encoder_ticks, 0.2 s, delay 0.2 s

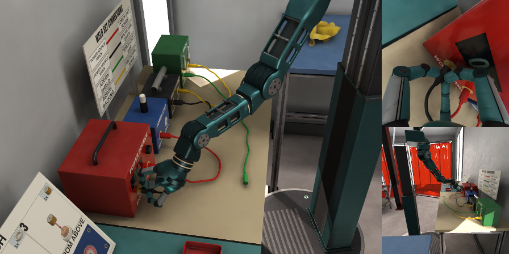R joints -32 34 50 5 -44 96, 637 260 53, 68 -26 -69, 1 -93 37, 13, tips 0 -20 138, 6 4 131, -15 9 138. Torso joints 789. Base. Camera 543 1099 943, -5 -78 -62, -99 10 -5
1680,2435,2615,2107,1548,3144,13,0,-20,138,6,4,131,-15,9,138,789,0,0,2048

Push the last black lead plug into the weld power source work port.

1653,2391,2613,1980,1682,3168,12,0,-21,138,7,4,131,-16,9,138,789,0,0,2048
